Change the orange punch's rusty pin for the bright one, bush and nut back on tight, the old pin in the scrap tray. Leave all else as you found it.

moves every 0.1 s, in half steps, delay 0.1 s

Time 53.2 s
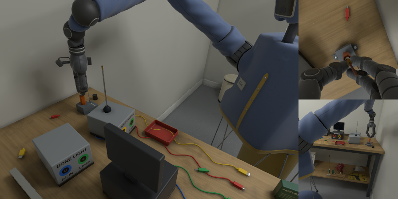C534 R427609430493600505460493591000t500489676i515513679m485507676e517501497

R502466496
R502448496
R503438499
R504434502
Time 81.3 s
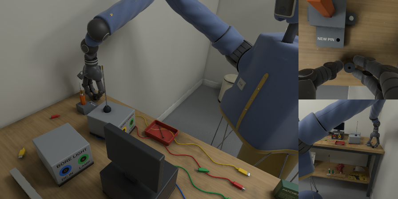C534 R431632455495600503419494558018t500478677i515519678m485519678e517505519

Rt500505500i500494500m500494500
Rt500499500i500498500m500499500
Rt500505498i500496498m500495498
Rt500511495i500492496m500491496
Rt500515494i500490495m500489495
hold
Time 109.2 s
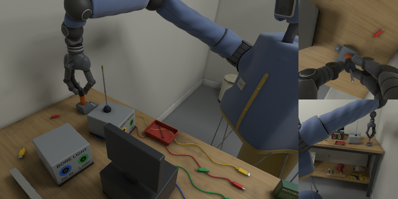C534 R426608429494600501403494522013t500482676i515517678m485517678e507519505

hold
R504498497500496500500t500498500i500503500m500503500
R503498499500462500500t500496500i500504500m500505500e509484500
R502496501500422500500m500505500
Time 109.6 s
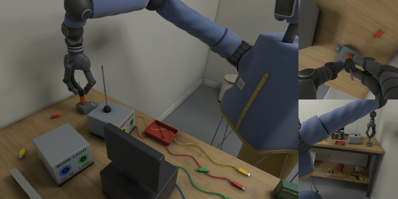C534 R426608428494600501402494517018t500479676i515520678m485520678e507519505

R501494503500404500500t500497500e512480506
R501498503500400500500m500501500
R501498503500402500500e511484501
R500498500500402500500
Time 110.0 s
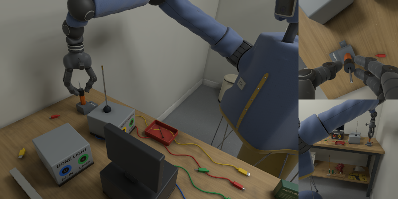C534 R425608429495600497414494449025t500476676i515522678m485524678e510513507

R500496500498402499500e511482488
R500496500498404499500
R500496500500404500500
R498496499500402500500e511478465
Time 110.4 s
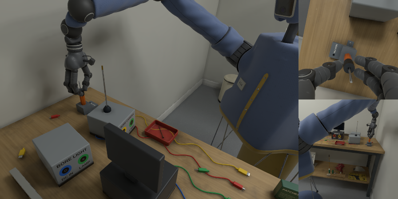C534 R425608430498600494471494404025t500476676i515523678m485524678e513508505

R499498497500400500500
R499496497500400500500
R499498497500396500500e515478449
R499496497500396500500
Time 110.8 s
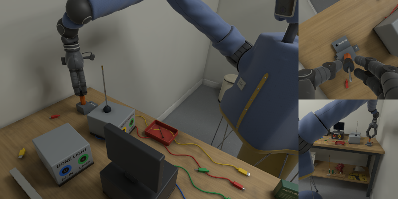C534 R424608429503600494545494411025t500476676i515523678m485524678e516502497

R501494498500402500500
R500496496499408502500
R500496496499412502500e502498465
R502498496500414500500e494510472
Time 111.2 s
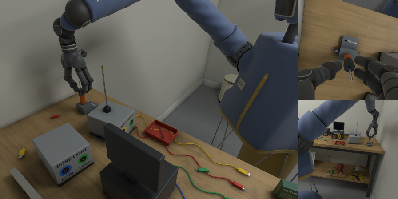C534 R424608429506600497593494464025t500476676i515523678m485524678e521497487

R502500496500414500500e491514478
R503498495500412500500e493512478
R505496496500412500500e495510479
R505496496502410501500e497508480
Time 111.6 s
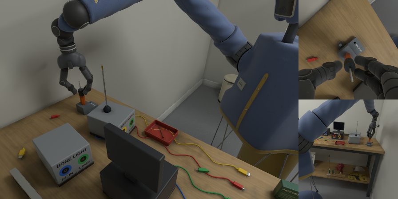C534 R424608429506600501596494528025t500476676i515523678m485524678e521497483

R505498496502408501500e498506483
R505498496500408500500e497504487
R504498497500406500500e500500491
R505496498500402500500e501498494
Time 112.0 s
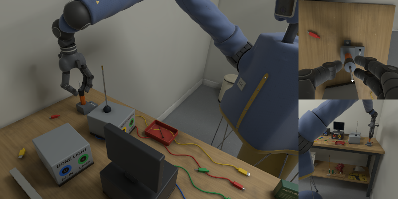C534 R424608428503600505556494583025t500476676i515523678m485524678e521497480

R506496496500398500500e503496499
R505496498500396500500e503496504
R507496499500396500500t500502500i500498500m500498500e503494508
R506496501500400500500m500499500e503494511
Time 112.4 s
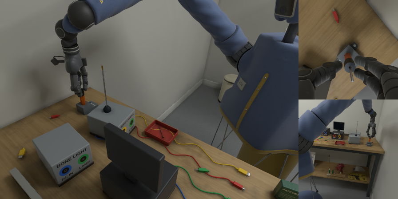C534 R425608428499600506482494598025t500476676i515523678m485523678e523494481

R506498501500398500500t500501500e503496513
R503498499500420500500t500504500i500495500m500496500e499500511
R504496497500462500500t500504500i500495500
R504496497500490500500t500504500i500495500m500496500
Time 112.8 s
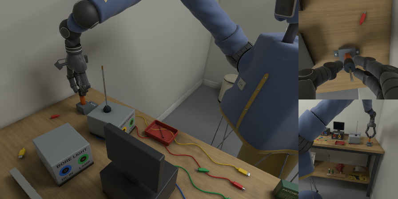C534 R425608428495600504427494569019t500479676i515519678m485521678e525492484

Rt500505500i500498500m500496500
Rt500501500m500499500
Rt500506498i500494498m500496499
Rt500511495i500490496m500492497
Rt500513494i500489495m500490496
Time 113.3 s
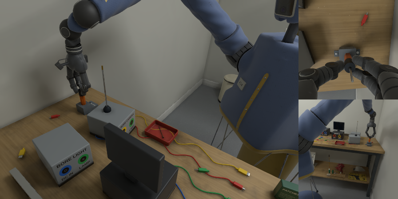C534 R425608428495600504426494567015t500481677i515517679m485519678e525491484

R501496498500528500500i500491496
R500496496500574500500t500513495i500491497m500489496
R500496496500606500500
R500498496500618500500
